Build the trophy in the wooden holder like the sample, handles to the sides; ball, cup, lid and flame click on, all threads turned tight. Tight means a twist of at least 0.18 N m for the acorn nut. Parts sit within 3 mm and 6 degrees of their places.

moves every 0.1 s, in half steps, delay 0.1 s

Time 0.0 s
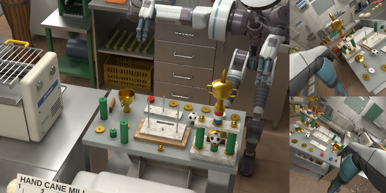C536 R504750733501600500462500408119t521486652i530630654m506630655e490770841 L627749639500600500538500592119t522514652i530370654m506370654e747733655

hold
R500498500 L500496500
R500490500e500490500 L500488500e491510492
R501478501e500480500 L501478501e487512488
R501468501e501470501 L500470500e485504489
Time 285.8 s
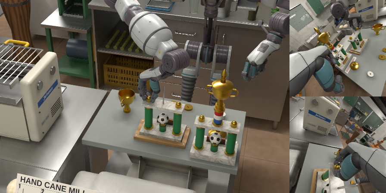C536 R505770621499600500429499570015t521540653i534575655m509575654e472683695 L613747626500600500573500569030t524476633i524408635m509446593e733715693

Rt502508498m500499499
Ri499496499
Ri499497499m500499500
Rt501507498m500499500
R501498502t500502500i500499500e504490499
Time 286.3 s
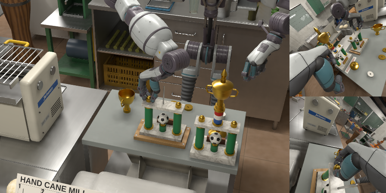C536 R505770621499600500429499570016t521539653i534575655m509575653e472683695 L613747626500600500573500569030t524476633i524408635m509446593e733715693

Rt500499500i501500500m500500499e507482500
R501496502i500501500m500501500
R503496500499498498500m500502500
R502498499500486500500t500499500i499501500
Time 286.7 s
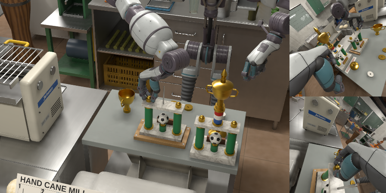C536 R505769622499600500429499570018t521537653i535576655m509576653e473680695 L613747626500600500573500569030t524476633i524408635m509446593e733715693

R500500500500470500500t500497500i500503500m500503500
R501500502500436500500e481474518
R501500502500402500500
R501498504500388500500e452458546
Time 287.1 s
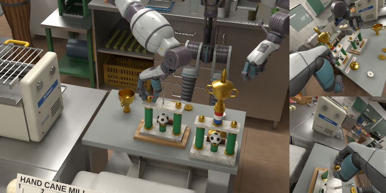C536 R505769621500600500413500550024t521535653i534579655m509579653e471677697 L613747626500600500573500569030t524476633i524408635m509446593e733715693

R501500504500384500500
R501498504500384500500i500501500e431468569
R500500503500384500500i499502500m500501501e423478579
R498500501499384498500e419492587
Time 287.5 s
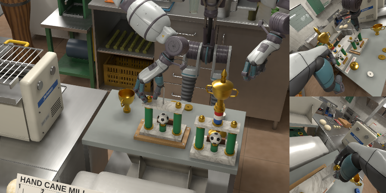C536 R505769622499600501405500468025t521535653i535580655m509579653e459670708 L613747626500600500573500569030t524476633i524408635m509446593e733716693

R498500501499386498500m500502501e418502592
R497498502499394498500
R497500502499402496500e439510577
R496502501499416496500
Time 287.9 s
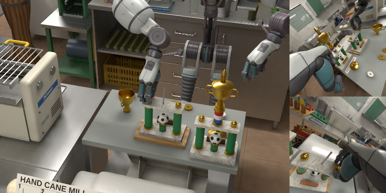C536 R505769622498600501460500408027t521535653i534582655m509581654e444669725 L613747626500600500573500569030t524476633i524408635m509446593e733715693

R498498497498432497500
R499500498500444497500e484500526
R499500498500448497500
R499498498500448497500
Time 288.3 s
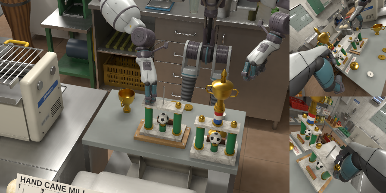C536 R505769622498600500513501401027t521535653i534582655m509581655e438670734 L613747626500600500573500569030t524476633i524408635m509446593e733715693

R497502500500450497500
R496500498500452497500e477560509
R498500497500452497500e473590510
R494504499500452497500e477596506
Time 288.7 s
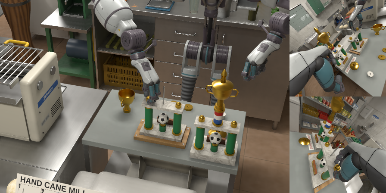C536 R505769622498600500549500413027t521535653i534582655m509581655e435675736 L613747626500600500573500569030t524476633i524408635m509446593e733715693

R496498498500448497500
R498504501502442499500
R502502499502436499500
R500500497502436499500
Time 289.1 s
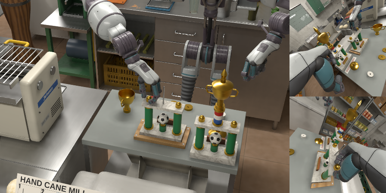C536 R504769622499600499578500438027t521535653i534582655m509581655e432692735 L613747626501600500573500569030t524476633i524408635m509446593e733715693

R500502497502458499500
hold
hold
hold
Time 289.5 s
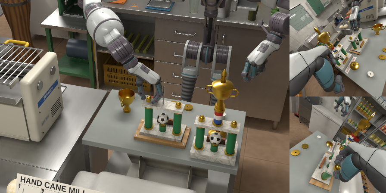C536 R505770622500600499594500465027t521535653i534582655m509581655e435699730 L613747626500600500573500569030t524476633i524408635m509446593e733715693

hold
hold
Rt500503500i500495500m500497500
R499502498t500505500i500494500m500495500
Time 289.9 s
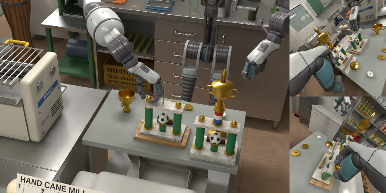C536 R505769622500600500594500465027t521535653i534582655m509581655e435698730 L613747626500600500573500569030t524476633i524408635m509446593e733715693

Rt500505500m500495500
R500500500501502502500t501508498i499495498m500496498
R500500500500512500500t502516495i499492497m500494497e495486506
R500500500500526500500t502517494i499491496m500493496
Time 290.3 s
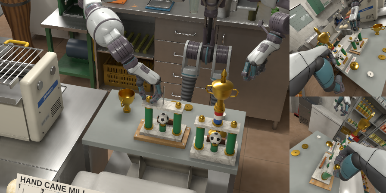C536 R505770622500600500593500464019t521539653i534577655m509577655e435698730 L613747626500600500573500569030t524476633i524408635m509446593e733715693

R500500503500542500500t502517494
R501498502498554501500t503518494i498490497m499492497
R501498502497558500500t504523492i497488496m499489496e491452526
R501498502497558500500t504527490i497486495m499488495
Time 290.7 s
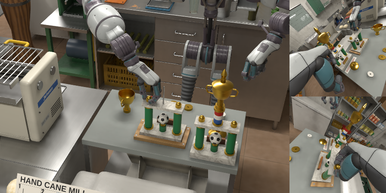C536 R504770622499600501579501439016t520541652i534576654m509577653e433693734 L613747626500600500573500569030t524476633i524408635m509446593e733716693

R503498500500556500500
R502498499500554500500t505525491m500490495
R502498499498552501500t505523492i498487496m500490496e499488506
R502498499498552501500t505521493i498489497m500492497e493526505
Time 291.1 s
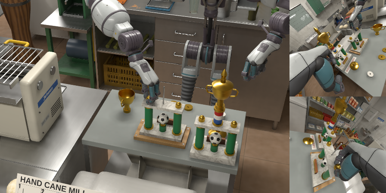C536 R505770622500600500548501412014t519541652i534576654m508575653e433683737 L613747626500600500573500569030t524476633i524408635m509446593e733715693

R500498500500560500500t505520493i498490497e494542499
R500498500500568500500t505518494i497491497m500493497
R502498499498572501500t505515495i497491497m500494497
R502498499498578501500t504514496i498492497m500495498
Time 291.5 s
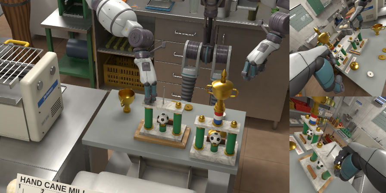C536 R505770622500600501506501400014t520541652i534576654m508575653e432688737 L613747626500600500573500569030t524476633i524408635m509446593e733715693

R502498499500590500500t504514496e538496439
R500498497500600500500i498491497
R502498496500608503500t504515495e567496408
R502498496502614503500
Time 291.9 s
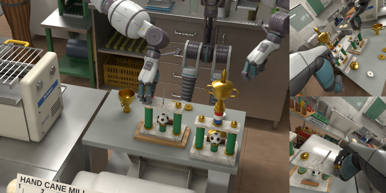C536 R505770622501600500444500417015t521541652i534576654m508575653e439689725 L613747626501600500573500569030t524476633i524408635m509446593e733715693

R500498497502616503500e582508408
R502498499502616503500t504518494i498491497e588484413
R502498499504616502500t504519494m500494497e601438421
R502498499503616500500t504521494i498489497m500493497e605422430
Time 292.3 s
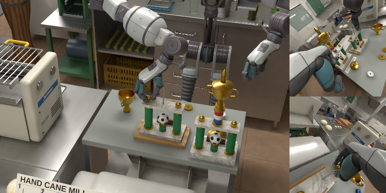C536 R506770622501600499401501487015t521540652i534576654m508575653e455689707 L613747626501600500573500569030t524476633i524408635m509446593e733715693

R500496500503616500500t504521493e593442444
R500496500503602500500e569472459
R500496500503560500500t504518494
Rt503515495i498490497m500494498
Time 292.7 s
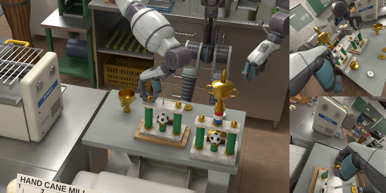C536 R506770621500600499423500564014t521541652i534576655m508575653e473677695 L614747626501600500573499569030t524476633i524408635m509446593e733716693

Rt504514496i498491497m500495498
R500496503t503513496
Rt502509498i499495498m500497499
Rt500502500i500499500m500499500
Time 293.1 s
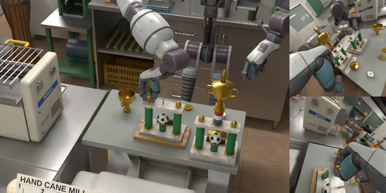C536 R506770621499600500429500570015t521540652i534576655m508575654e475677694 L613747626500600500573500569030t524476633i524408635m509446593e733715693

Rt499500500i500501500m500501500
hold
Rt500500499m500501499
Rt500500499i500501500m500502500
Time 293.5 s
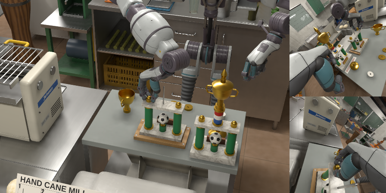C536 R506769621499600500429500570018t521538653i534577655m508576654e475677694 L613747626500600500573500569030t524476633i524408635m509446593e733715693

Rt500498499i500503500m500503500
Ri500503500
hold
Rt500499501m500501501
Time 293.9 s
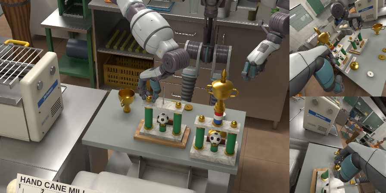C536 R506769622499600500429500570023t521536652i534580655m508579654e475677694 L613747626500600500573500569030t524476633i524408635m509446593e733715693

Rm501502501
R500498500t501499501
R500498500500496500500
R500498500500484500500i499501500
R500500500500464500500e494480509
R501500502500428500500
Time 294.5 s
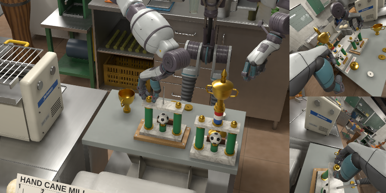C536 R505769621499600500425500566026t521535653i534581655m509581655e474677695 L613747626500600500573500569030t524476633i524408635m509446593e733715693

R501498502500398500500e465456537
R501498504500386500500
R501498504500384500500t499499500e438462561
R500500503498384501500
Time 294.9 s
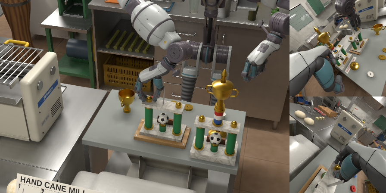C536 R505769621500600501400500506025t522536653i533582655m509581655e467669702 L613747626500600500573500568030t524476633i524408635m509446593e733715693

R500498503497386500500e422482580
R497500502499386498500e418492588
R497498502499386498500e420504588
R497502502500394497500
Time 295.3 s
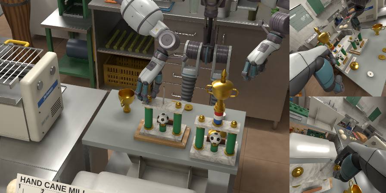C536 R505769622498600501430500429026t521535653i533582655m509581655e452665717 L613747626500600500573500569030t524476633i524408635m509446593e733715693

R498500501499404496500e442512570
R497498500498420497500
R499498498498438497500e481490533
R499500498500450497500e497480517
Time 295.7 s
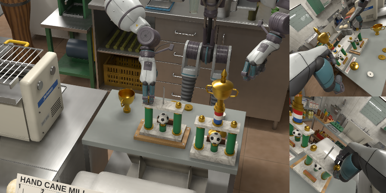C536 R505769622498600500494500400026t521535653i533582655m509581655e441666731 L613747626500600500573500569030t524476633i524408635m509446593e733716693

R499498498500454497500
R499498498500454497500
R496502498500454497500e481532511
R496500498500454497500e468568513
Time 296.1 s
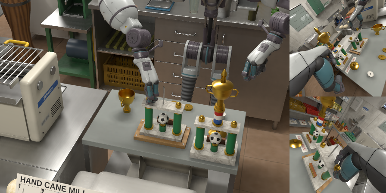C536 R505769622499600500526500403026t521535653i533582655m509581655e440664733 L614747626500600500573500569030t524476633i524408635m509446593e733715693

R496502498500454497500e463592514
R496502501502456499500e468600510
R497498500500454500500e479594505
R500502500500448500500
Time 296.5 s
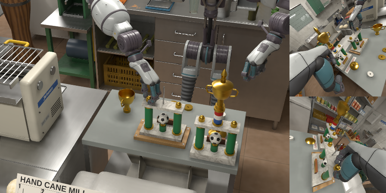C536 R505769622499600500560500420026t521535653i533582655m509581655e433681736 L613747626500600500573500569030t524476633i524408635m509446593e733716693

R499502498502440499500
R500502497502436499500
R499504498502444499500
R499502498500468500500
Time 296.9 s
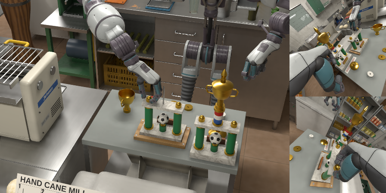C536 R505769622500600500588500452026t521535653i533582655m509581655e434695732 L613747626500600500573500569030t524476633i524408635m509446593e733715693

hold
hold
hold
hold
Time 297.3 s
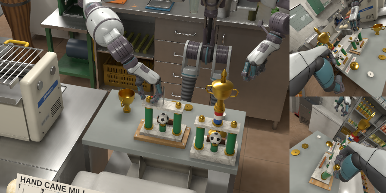C536 R504769622500600499594500465026t521535653i533582655m509581655e435698730 L613747626500600500573500569030t524476633i524408635m509446593e733715693

hold
R499504498
hold
R500500500
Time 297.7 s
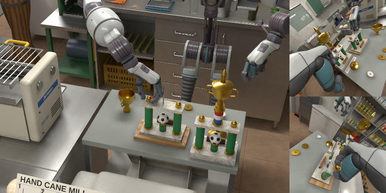C536 R504770622500600499594500465026t521535653i533582655m509581655e435698730 L613747626500600500573500569030t524476633i524408635m509446593e733715693

hold
hold
R500502500t500501500i500499500m500499500
Rt500504500i500495500m500495500
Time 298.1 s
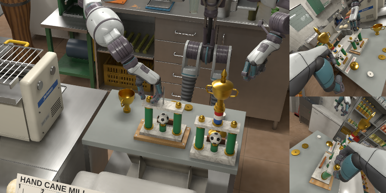C536 R504770622500600499594500465026t521535653i533582655m509581655e435698730 L613747626500600500573500569030t524476633i524408635m509446593e733715693

R500502500t500505500i500495500
R500500500500502500500t500503499i500498499m500499499
R500500500500514500500t501513496i499494497m499495497e496488508
R498500501500528500500t502520494i499491497m499492496
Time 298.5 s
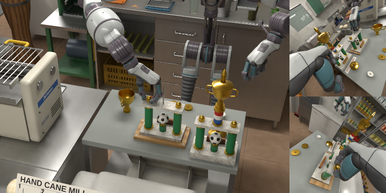C536 R505770621500600500593500464019t521538653i534579655m509577654e435698730 L613747626500600500573500569030t524476633i524408635m509446593e733715693

R500498503500542500500t503526490i498487496m499489495
R501498502500552500500t503523492m500490496e487460526
R503498500500558500500
R503498500498558501500t504525490i498485495m499489495
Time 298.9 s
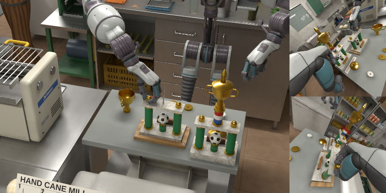C536 R504770622500600500579501439015t521542652i534578654m509576653e433692734 L613747626500600500573500569030t524476633i524408635m509446593e733715693

R503498500497556500500t504527489i498485495m499488495e502444513
R503498500497554500500t504527490i498484495m499487495
R503498500500552500500t504526491m500489496e501486504
R503500500501552502500t503524492i497486496e492528503
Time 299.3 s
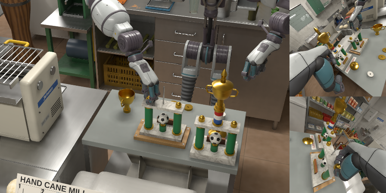C536 R504770622500600500547500412014t521542652i534578654m508575653e433681737 L613747626500600500573500569030t524476633i524408635m509446593e733715693

R502500499498558501500t503522492i497487496m500491496e492544499
R502498499498566501500t503519494i498489497m500492497
R502498499498570501500t503517495i499490497m500494498
R503498498500576503500t502515495i499490497
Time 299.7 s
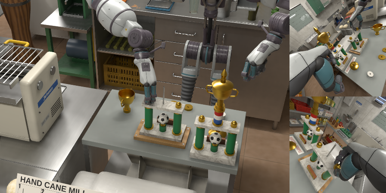C536 R505770622501600500506500400015t521541652i534578655m509575653e432687736 L613747626501600500573500569030t524476633i524408635m509446593e733716693

R503498498500588503500t502514496i498492498m500495498e539498441
R503498498500598503500t502512496
R503498498500606503500i498493498e565496412
R503498498501612502500t502512497m499496498e577500404
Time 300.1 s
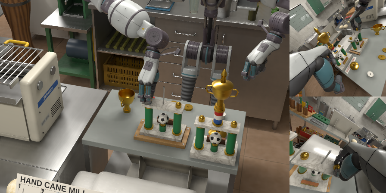C536 R505770622501600500446500416016t521540653i534577655m509575654e439688725 L613747626500600500573500569030t524476633i524408635m509446593e733715693

R502498496501616502500i499493498
R502498496502616503500t502515496i499492498m500495498e589494410
R503498498504616502500e601448418
R502498499504616502500e606432428
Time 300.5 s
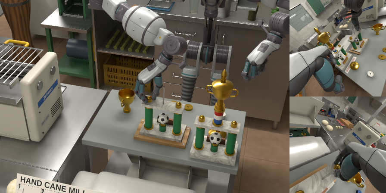C536 R505770622501600499401501485016t520540653i533577655m509575653e454688707 L613747626501600500573500569030t524476633i524408635m509446593e733716693

R500498497504616502500t503514496i499493498m500496498e595450440
R500498497504606502500t503513497i499494498e565490457
R500496497503564500500t503511497m499497499
Ri499494498
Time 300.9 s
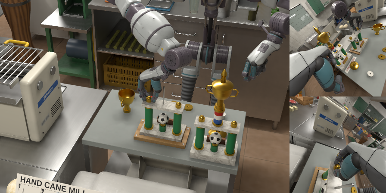C536 R506770622499600499422500563016t521540653i534577655m509576654e472679695 L614747626500600500573500569030t524476633i524408635m509446593e733716693

Rt503510497
hold
Rt502508498i499496499m500497499
Rt500502500i500499500m500499500e504490499
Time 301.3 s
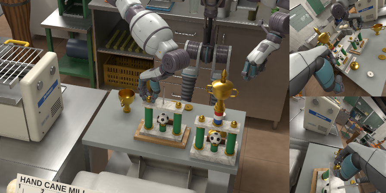C536 R506770621499600499429500570016t521540653i534577655m508575654e473680694 L613747626500600500573500569030t524476633i524408635m509446593e733715693

Rt499500500i500501500m500501500
Rt500499500e507488500
Ri500501500m500501500
R500498500t500499500i500501500m500502500
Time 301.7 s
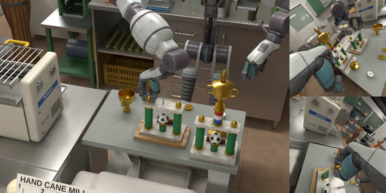C536 R505770621499600500429500570019t520538653i534578655m508577654e474678694 L613747626500600500573500569030t524476633i524408635m509446593e733715693

Rt500497500i500503500m500503500
R500500500500502500500
Rt501498500
Rm500501500
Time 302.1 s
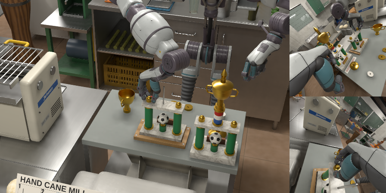C536 R505770621499600500429500570024t520536653i534581655m508579654e475678694 L613747626500600500573500569030t524476633i524408635m509446593e733715693

hold
Rm501501500e504490499
R500498500500496500500
R500498500500484500500
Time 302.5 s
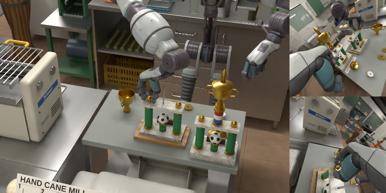C536 R505770621499600500429500570026t521535653i534582655m509581654e475677694 L613747626500600500573500569030t524476633i524408635m509446593e733715693

R500500500500466500500e496480508
R501500502500432500500
R500498503500402500500i500499500
R501498504500388500500
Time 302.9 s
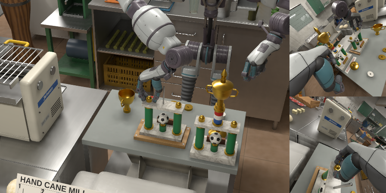C536 R506770621500600500408500539026t521535653i534582655m509581654e473673696 L613747626500600500573500569030t524476633i524408635m509446593e733715693

R501498504500384500500t500499500
R500500503498384501500e426476569
R498500501499384498500e422480580
R498500501499384498500
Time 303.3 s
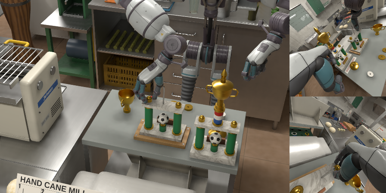C536 R505770622499600501410499456026t521535653i534581655m509581654e460667708 L613747626500600500573500569030t524476633i524408635m509446593e733716693

R498498501499386498500e417504591
R498502504499394498500
R497500502498404497500e442510573
R497500500499418496500
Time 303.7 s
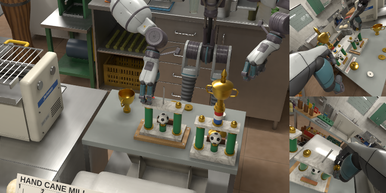C536 R505770622498600501470500405026t521535653i534581655m509581654e445667725 L613747626500600500573500569030t524476633i524408635m509446593e733715693

R499498498499436496500
R500500500500446497500e486498522
R499500498500450497500
R499498498500450497500
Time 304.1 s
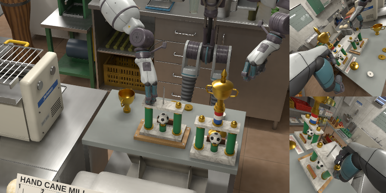C536 R505770622498600500518501402026t521535653i534581655m509581654e439667733 L613747626500600500573500569030t524476633i524408635m509446593e733715693

R498498497500452497500e481536511
R498498497500454497500e470572514
R497502500500454497500e468592513
R496500498499452498500e474594508
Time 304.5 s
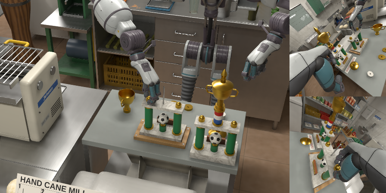C536 R505769622499600500551501414026t521535653i534581655m509581654e436674735 L613747626500600500573500569030t524476633i524408635m509446593e733715693

R497504500502450499500e484592499
R497502500502446499500
R499500498502438499500
R500502497502434499500
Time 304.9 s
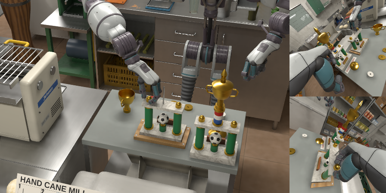C536 R504770622499600500580500440026t521535653i534581655m509581654e432692735 L613747626500600500573500569030t524476633i524408635m509446593e733715693

R500502497502452499500
R500502497500478500500
hold
hold
